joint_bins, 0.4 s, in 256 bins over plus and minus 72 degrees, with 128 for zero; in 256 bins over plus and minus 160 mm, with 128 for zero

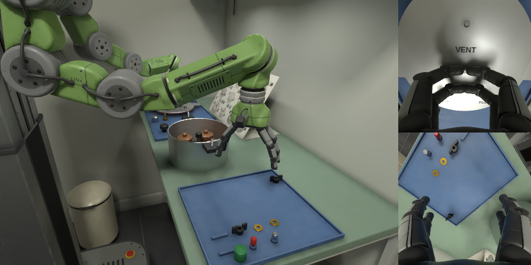R joints 13 -11 69 52 123 144 -25, 501 -290 146, 0 0 -100, -71 70 0, 126, tips 18 -74 146, 18 73 147, -18 74 147, -18 -74 147. L joints 39 22 29 40 144 110 -74, 488 524 27, 0 0 -100, 100 0 0, 2, tips 18 9 130, 18 -9 130, -18 -5 128, -18 5 128. Torso joints 780. Base. Camera 205 -788 465, 28 87 -41, 95 -31 -1

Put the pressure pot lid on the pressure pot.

128 128 128 128 128 128 128 255 128 128 128 128 128 128 128 128 128 128 128 128 128 126 132 130 126 132 126 0 128 128 128 128 128 128 128 128 128 128 128 128 128 128 128 128
